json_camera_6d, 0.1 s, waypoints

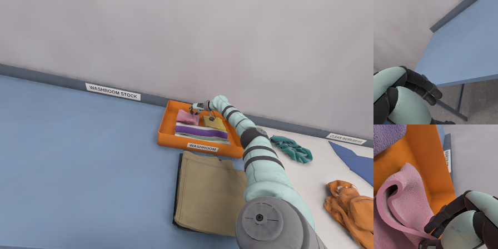R 41 -75 813, -26 39 88, -89 -44 -7, 9, tips 12 24 105, 17 45 105, 3 46 105. L -571 166 -34, -33 69 64, 63 67 -40, 36, tips 13 -15 105, 17 -63 105, 3 -63 105. Base. Head -46 23. Camera 1246, 21 -80 -56
{"right": {"position": [0.041, -0.075, 0.813], "rotation": [-0.363, 0.806, -0.467, -0.894, -0.443, -0.070], "gripper": 0.009, "thumb": [0.012, 0.024, 0.105], "index": [0.017, 0.045, 0.105], "middle": [0.003, 0.046, 0.105]}, "left": {"position": [-0.571, 0.166, -0.034], "rotation": [0.705, -0.274, 0.654, 0.630, 0.665, -0.401], "gripper": 0.036, "thumb": [0.013, -0.015, 0.105], "index": [0.017, -0.063, 0.105], "middle": [0.003, -0.063, 0.105]}, "base": [0.000, 0.000, 0.000], "head": [-0.798, 0.401]}

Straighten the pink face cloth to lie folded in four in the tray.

{"right": {"position": [0.040, -0.074, 0.813], "rotation": [-0.366, 0.804, -0.469, -0.890, -0.450, -0.076], "gripper": 0.011, "thumb": [0.013, 0.027, 0.105], "index": [0.017, 0.052, 0.105], "middle": [0.003, 0.052, 0.105]}, "left": {"position": [-0.571, 0.166, -0.034], "rotation": [0.705, -0.275, 0.653, 0.630, 0.665, -0.400], "gripper": 0.036, "thumb": [0.013, -0.015, 0.105], "index": [0.017, -0.064, 0.105], "middle": [0.003, -0.063, 0.105]}, "base": [0.000, 0.000, 0.001], "head": [-0.788, 0.413]}
